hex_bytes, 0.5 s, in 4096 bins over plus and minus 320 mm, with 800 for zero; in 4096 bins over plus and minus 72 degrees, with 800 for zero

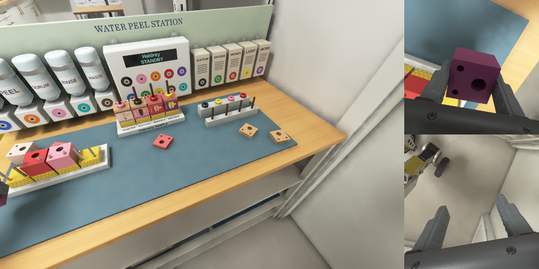R 318 192 138, 0 100 0, 60 0 80, 64. L -460 339 157, 0 100 0, -84 0 -54, 52. Base. Head -3 45. Camera 446, 0 71 71, 100 0 0

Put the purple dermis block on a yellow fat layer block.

8008008008008008006B57057D071B80480ACBD9ED800800800800800
